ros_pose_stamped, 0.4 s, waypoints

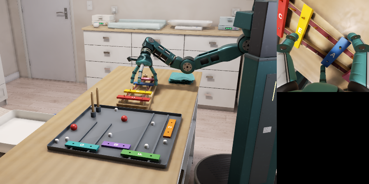R 218 555 852, -32 19 -93, 81 -45 -37, 147, tips 0 -81 152, 71 41 152, -71 41 152. Base. Camera -1242 969 1366, 90 -24 -35, -26 -97 0
pose: {position: {x: 0.2178, y: 0.5554, z: 0.8520}, orientation: {x: -0.847, y: -0.498, z: 0.091, w: 0.163}}
gripper: {position: 0.1468}
thumb: {thumb_x: 0.0000, thumb_y: -0.0812, thumb_z: 0.1525}
index: {index_x: 0.0712, index_y: 0.0411, index_z: 0.1523}
middle: {middle_x: -0.0707, middle_y: 0.0408, middle_z: 0.1525}
base: {forward: 0.0000, left: 0.0000, turn_left: 0.000}

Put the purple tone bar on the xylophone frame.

pose: {position: {x: 0.2056, y: 0.5696, z: 0.8796}, orientation: {x: -0.853, y: -0.487, z: 0.089, w: 0.164}}
gripper: {position: 0.1351}
thumb: {thumb_x: 0.0000, thumb_y: -0.0752, thumb_z: 0.1525}
index: {index_x: 0.0651, index_y: 0.0375, index_z: 0.1524}
middle: {middle_x: -0.0667, middle_y: 0.0388, middle_z: 0.1525}
base: {forward: -0.0001, left: 0.0000, turn_left: 0.000}
